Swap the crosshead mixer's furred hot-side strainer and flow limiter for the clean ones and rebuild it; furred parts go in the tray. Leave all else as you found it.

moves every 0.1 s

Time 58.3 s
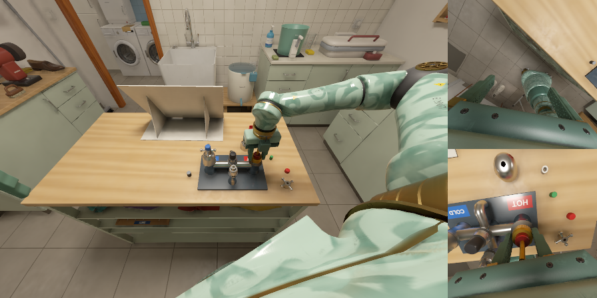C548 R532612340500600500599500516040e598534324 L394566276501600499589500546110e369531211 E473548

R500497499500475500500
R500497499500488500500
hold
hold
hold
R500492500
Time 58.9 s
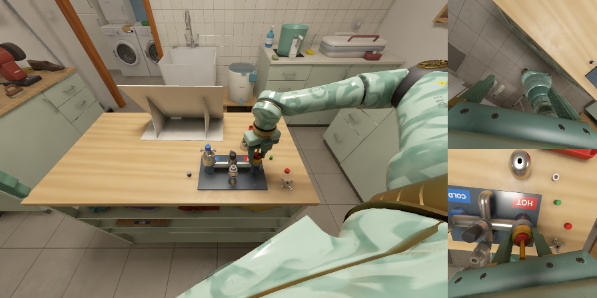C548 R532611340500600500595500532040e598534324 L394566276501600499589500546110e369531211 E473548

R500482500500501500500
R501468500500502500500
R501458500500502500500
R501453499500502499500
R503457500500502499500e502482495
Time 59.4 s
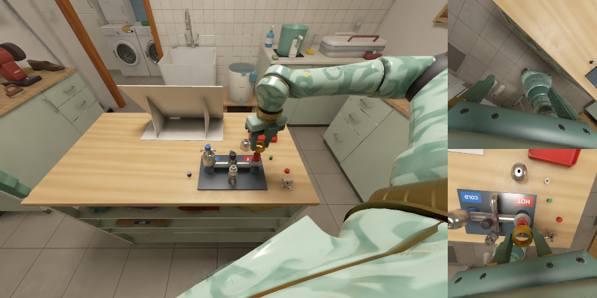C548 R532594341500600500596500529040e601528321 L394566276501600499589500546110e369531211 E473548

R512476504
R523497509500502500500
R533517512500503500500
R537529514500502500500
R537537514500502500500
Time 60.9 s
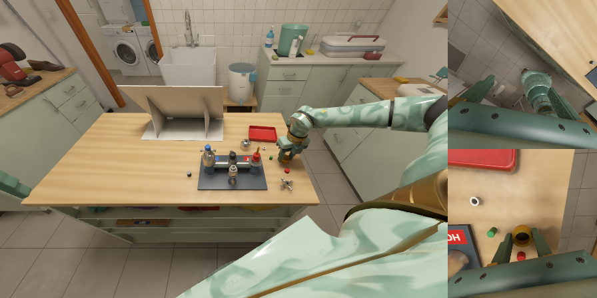C548 R569632354500600500598500520040e613540310 L394566276501600499589500546110e369531211 E473548

R500503500500501500514
R500501500
hold
hold
hold
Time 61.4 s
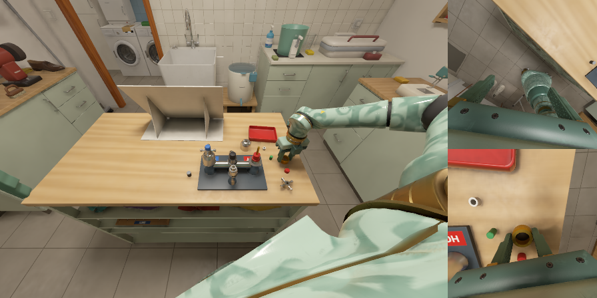C548 R569633354500600500598500519040e613540311 L394566276501600499589499546110e369531211 E473548

hold
hold
hold
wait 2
R500492500
R500483499
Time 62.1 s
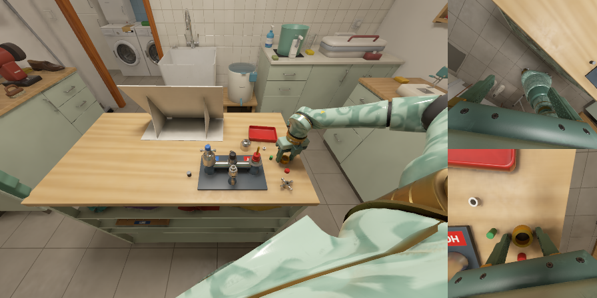C548 R569632354500600500598500519054e613540310 L394566276501600499589500546110e369531211 E473548

R498469498
R493458497
R486453495
R479451492500499499485
R472454489
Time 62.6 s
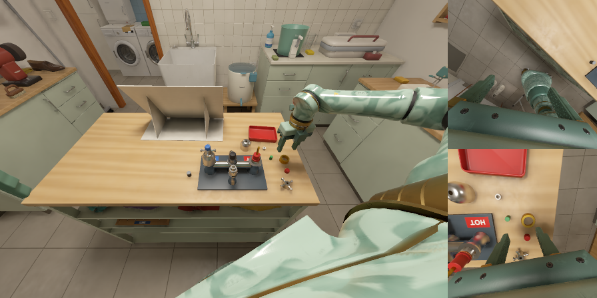C548 R563611352500600501598500519052e617537307 L394566276501600499589500546110e369531211 E473548

R466458487
R462463485499500500500
R458467483
R456474482e476484524
R456483483e473485525
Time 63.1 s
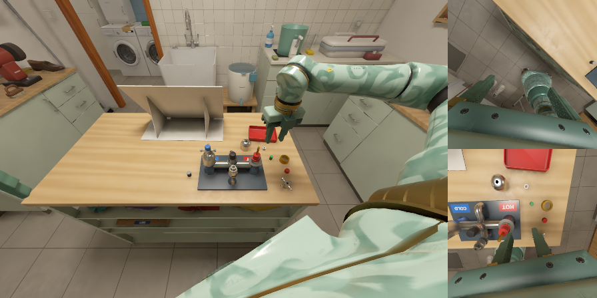C548 R542592345500600500598500519039e608531316 L394566276501600499589500546110e369531211 E473548

R465499487e477491520
R478515491
R490525496
R497527498
R500521499
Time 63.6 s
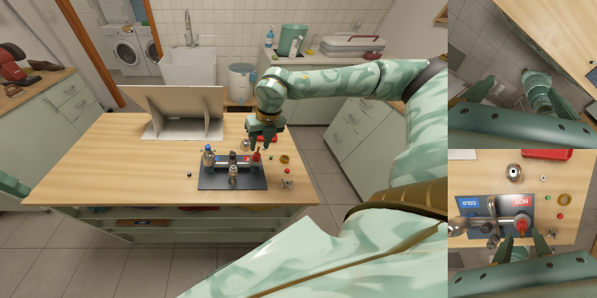C548 R532599341501600500598499519039e600531322 L394566276501600499589500546110e369531211 E473548

R500512500
R500506500
R500503500
hold
hold
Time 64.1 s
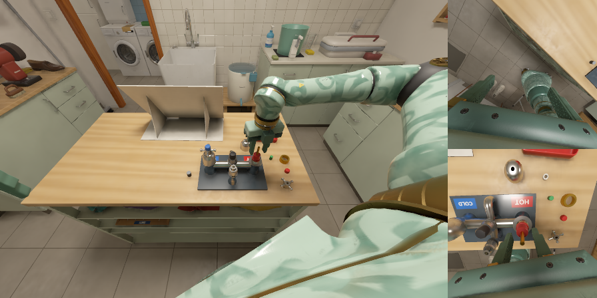C548 R532603341500600500598500519039e600532323 L394566276501600499589500546110e369531211 E473548

R501500499
hold
R500501499
R500507499
R500514499
R500515499
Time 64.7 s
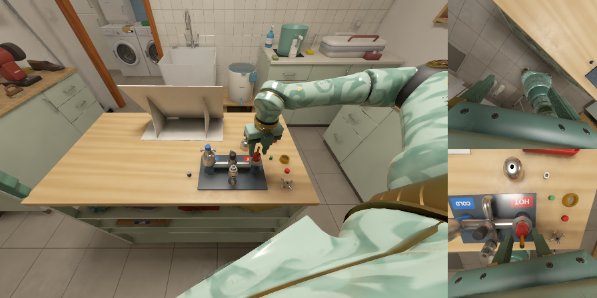C548 R532606340500600500598500520039e600533323 L394566276501600499589499546110e369531211 E473548

R500512499
R500507500
R500504500
hold
hold
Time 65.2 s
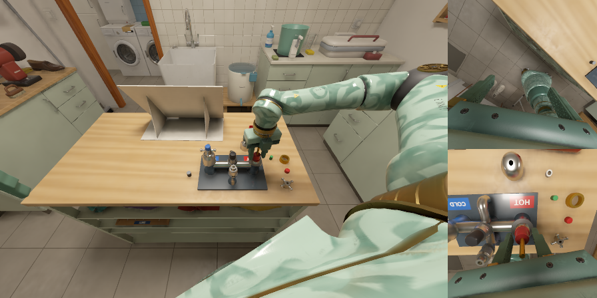C548 R532610340500600500598500520039e599535323 L394566276501600499589499546110e369531211 E473548

R500499500500500500461
hold
hold
hold
R500500499
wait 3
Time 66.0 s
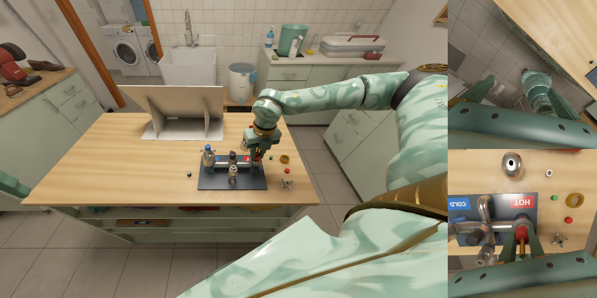C548 R532610340500600500598500520024e599535323 L394566276501600499589500546110e369531211 E473548

R501492500500501500500
R503485502500502500500
R512486510500502500500
R522492519500503500500
R532503528500503500500
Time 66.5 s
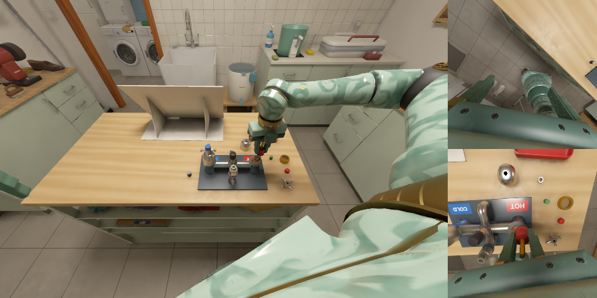C548 R537605345500600500599500516024e603534321 L394566276501600500589499546110e369531211 E473548

R537514533500503500500
R538523534500503500500
R537528533501503500500
R534532531501502500500
R531535528501502500500
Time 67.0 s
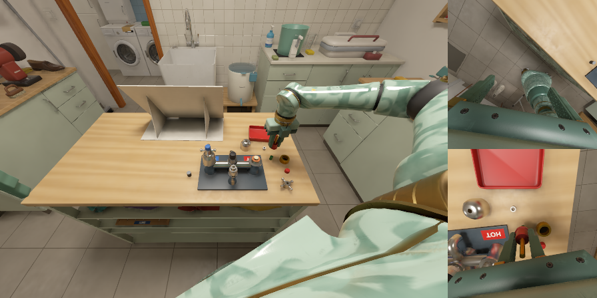C548 R556618362500600499599501511024e607538317 L394566276501600500589499546110e369531211 E473548

R523534521501503500500
R515531514501503500500
R507522506e493504506
R502514501
R500506500
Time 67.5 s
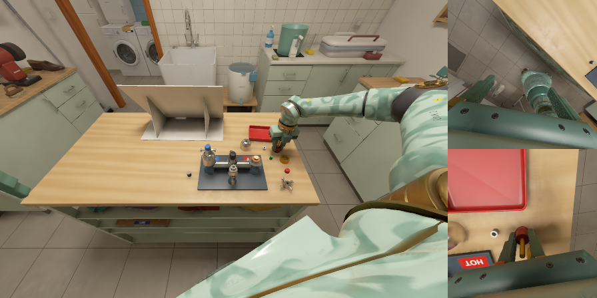C548 R564631369500600500600500508024e604541319 L394566276501600499589499546110e369531211 E473548

R500504499500501500514
hold
hold
R499499500
hold
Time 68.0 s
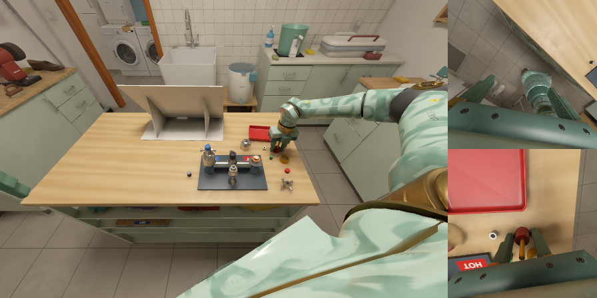C548 R564632368500600500600500507038e604542320 L394566276501600499589500546110e369531211 E473548

hold
hold
R500493500
R501485500
R501472499
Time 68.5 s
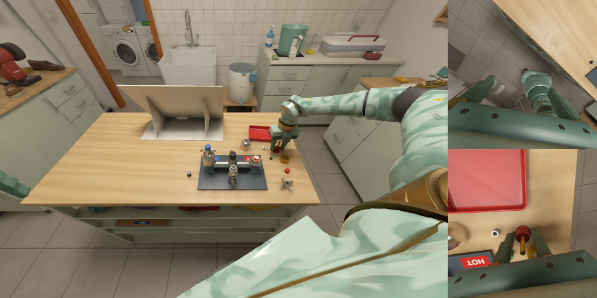C548 R564629369500600500600500507038e605541319 L394566276501600499589500546110e369531211 E473548

R500462499
R499456499
R497457497
R488466488500500499500
R477476478500500499491
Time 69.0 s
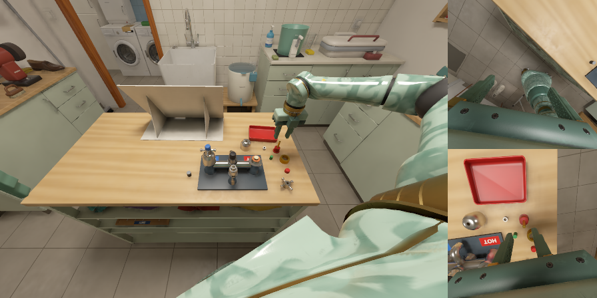C548 R562610368499600500600501507038e609535315 L394566276501600499589500546110e369531211 E473548

R468482471
R464486467
R462490465
R462493465
R463497466e485493513
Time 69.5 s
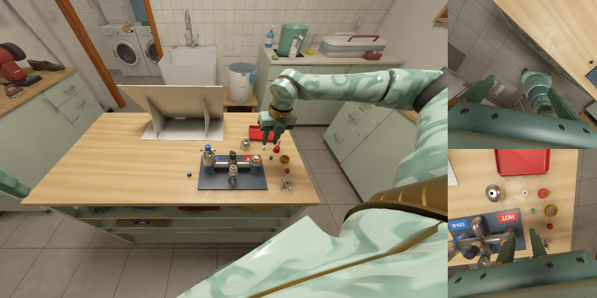C548 R542602349500600501600500507029e606534318 L394566276501600499589500546110e369531211 E473548

R466500469
R477506478
R489512490
R497513497
R500509499
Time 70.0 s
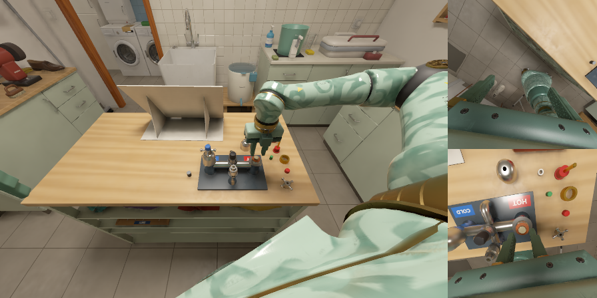C548 R532605340500600500600500507029e600533323 L394566276501600499589500546110e369531211 E473548

R500505499
R500503500
R500501500
hold
hold
hold
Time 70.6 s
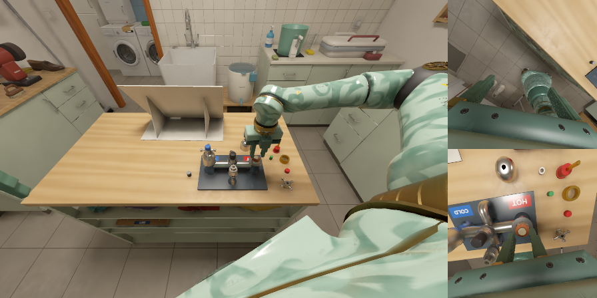C548 R532608340500600500600500507029e599534323 L394566276501600499589500546110e369531211 E473548

R500504500
R500507500
R500507500
R501506500
hold
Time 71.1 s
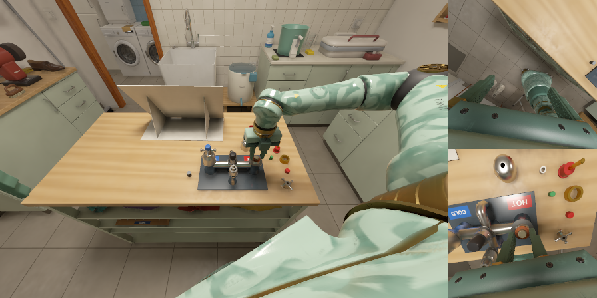C548 R532611340500600500600500507029e599535323 L394566276501600499589499546110e369531211 E473548

R500501500
R500501500500500500471
hold
R500500499
hold
hold
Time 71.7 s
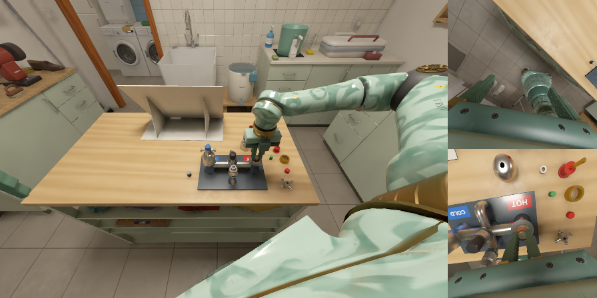C548 R532611340500600500600500507015e599535323 L394566276501600499589500546110e369531211 E473548

hold
R500493499500501500500
R500486500500503500500
R501478502500505500500
R502475505500506500500
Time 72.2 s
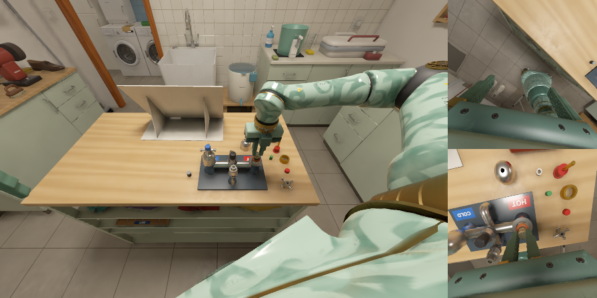C548 R532604341500600500600500502015e600534323 L394566276501600499589499546110e369531211 E473548

R505485518500507500500
R508498532499507500500
R510508543500506500500
R511512549501506500500
R512514550501506500500
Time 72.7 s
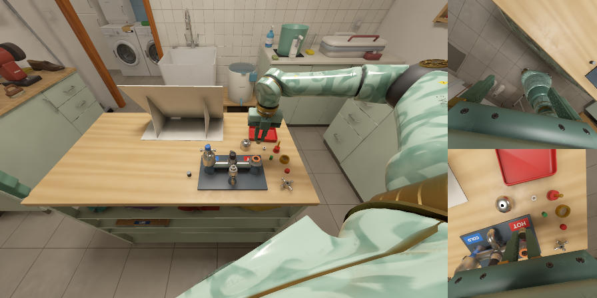C548 R537606361500600499599500489015e598533324 L394566276501600499589500546110e369531211 E473548

R512514551501507500500
R512516550501507500500
R511517550501506500500
R511518549501506500500
R511517546501506500500
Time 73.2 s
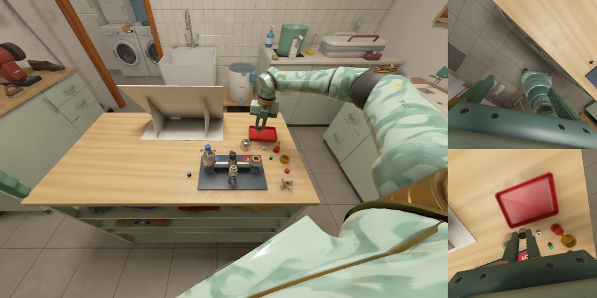C548 R543614388499600499597500477015e585538331 L394566276501600500589500546110e369531211 E473548

R509515536501504499500
R505512523502502499500
R502509511
R501506503
R501503500500500500500
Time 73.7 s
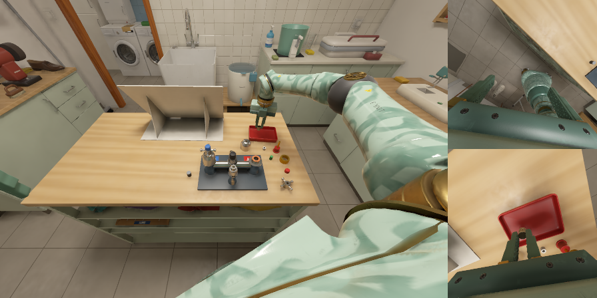C548 R545620396500600500597500474015e575543334 L394566276501600500589500546110e369531211 E473548

R500501500
hold
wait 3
R501499499
hold
hold
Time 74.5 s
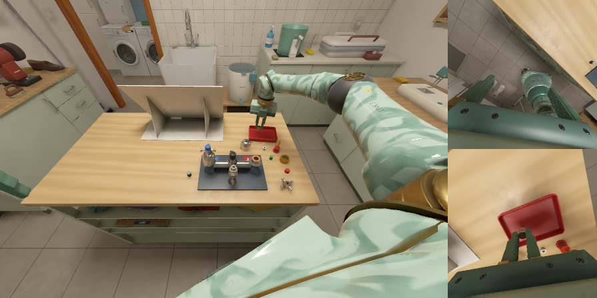C548 R546620396500600500597500474015e575543334 L394566276501600499589500546110e369531211 E473548

hold
R502503498
R504508496
R504514497
R502517499
R500515500
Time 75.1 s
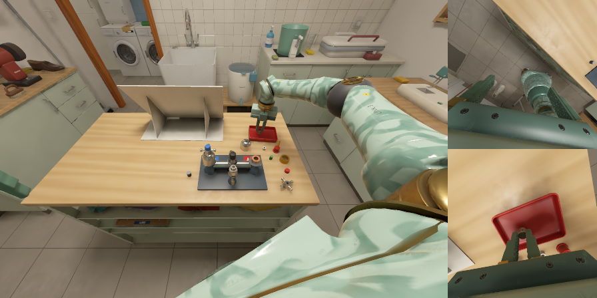C548 R547625395500600500597500474015e575546334 L394566276501600499589500546110e369531211 E473548

R500511500
R500506499
R500503499500500501514
hold
R500501500500500500500
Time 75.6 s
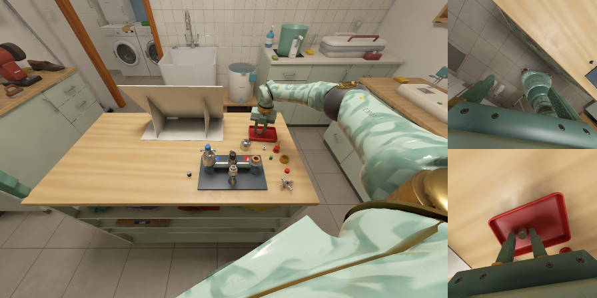C548 R547628395500600500597500474029e575548334 L394566276501600500589499546110e369531211 E473548

hold
hold
hold
hold
R500492499500503500500
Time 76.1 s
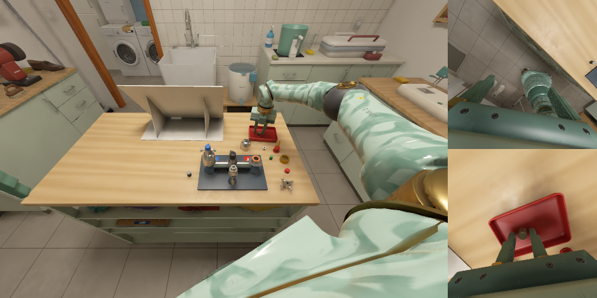C548 R547628395500600500597500474029e575548334 L394566276501600499589500546110e369531211 E473548

R498483497500505500500
R491472490500507500500
R483464482500508500500
R476460475500509500500
R473461471500509500500
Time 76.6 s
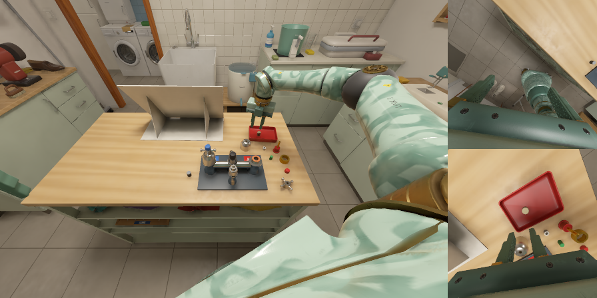C548 R538612387500600501592501460029e581539333 L394566276501600499589499546110e369531211 E473548

R472462468499509500500
R471464466499509500500
R470466465499509499500
R469468464499508499500
R468470463499508500500
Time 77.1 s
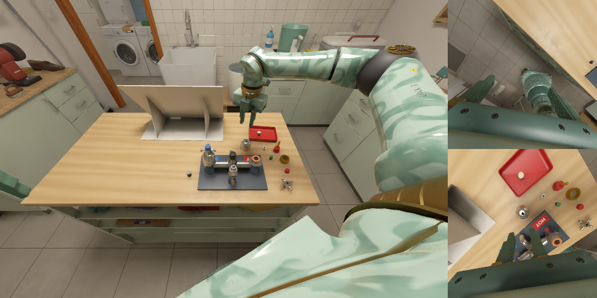C548 R522593369500600501584500446029e583530331 L394566276501600499589500546110e369531211 E473548

R467471462499509500500e490485502
R466473462499509500500e485483503
R464476463499509500500e481486504
R461479463500509500500
R460484465500508500500
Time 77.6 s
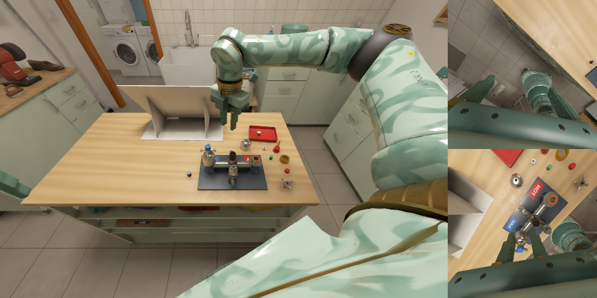C548 R502581350500600501574500433029e574522333 L394566276501600499589500546110e369531211 E473548

R456489467499508501500
R453496470499509501500
R452506474499509500500
R453516478500508500500
R457528485500508501500
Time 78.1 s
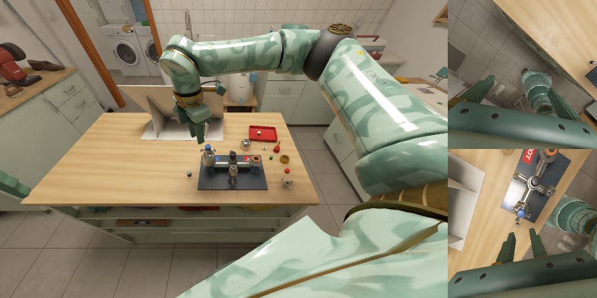C548 R478583336501600500562500422029e552523336 L394566276501600499589500546110e369531211 E473548

R463538490500509501500
R472547494500509501500
R481552497500508501500
R489555499500505501500
R494554500
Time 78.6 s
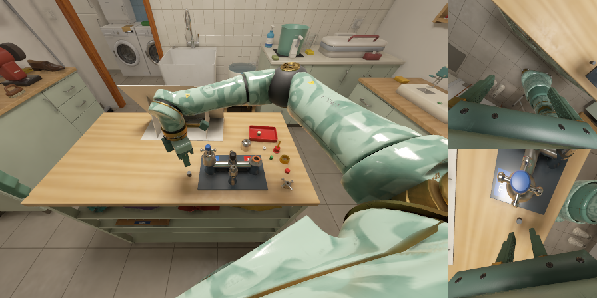C548 R466610334501600500551499414029e537538335 L394566276501600499589500546110e369531211 E473548

R497547501
R500539501
R501525500
R501514500
R501507501
